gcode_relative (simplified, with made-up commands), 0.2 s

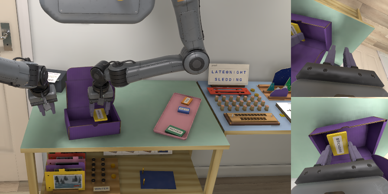R 165 -32 95, 17 2 -99, -9 100 0, 53. L 123 172 141, 35 -14 -92, -4 99 -16, 28. Base. Camera -1019 105 870, 83 -23 -50, -22 -97 8

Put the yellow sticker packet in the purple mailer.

T1 G91 G1 X19.3 Y16.6 Z-16.5 A0.2 B-0.4 C0.0 S51.6
